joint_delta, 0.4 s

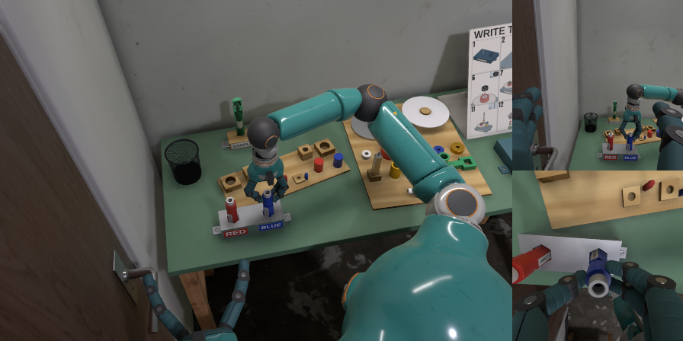R joints 123 51 -71 96 106 -98 -164, 484 -61 121, 0 0 -100, -54 -84 0, 19, tips 0 -19 145, 12 17 146, -12 17 146. L joints -15 75 99 134 -55 41 -86, 317 295 428, 77 -63 11, -63 -78 -3, 126, tips 0 75 145, 12 -74 147, -12 -74 147. Torso joints 402. Base. Camera 11 456 1068, 45 -46 -77, -76 -65 -6

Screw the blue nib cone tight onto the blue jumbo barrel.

R511500478495508515716485t500517494i500489496m500487496 L500498495502500498498500 T502 B500500500
